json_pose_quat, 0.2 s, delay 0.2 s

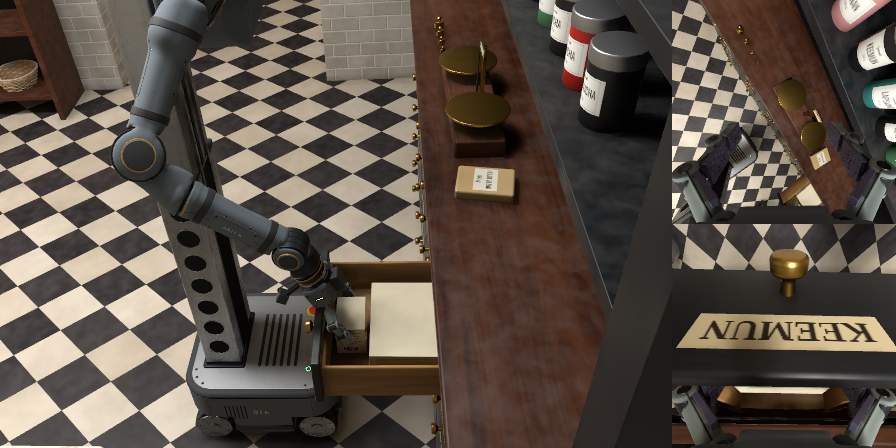R 319 -432 833, 45 0 -89, 0 100 0, 106. L 426 345 1408, 44 16 -88, 82 -46 33, 106. Camera 410 -1361 1899, -8 75 -65, 100 5 -7
{"right": {"position": [0.319, -0.432, 0.833], "rotation": [0.231, 0.000, 0.973, 0.000], "gripper": 0.106}, "left": {"position": [0.426, 0.345, 1.408], "rotation": [0.051, 0.821, 0.517, 0.237], "gripper": 0.106}}

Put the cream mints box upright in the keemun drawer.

{"right": {"position": [0.320, -0.431, 0.856], "rotation": [0.232, 0.000, 0.973, -0.001]}}
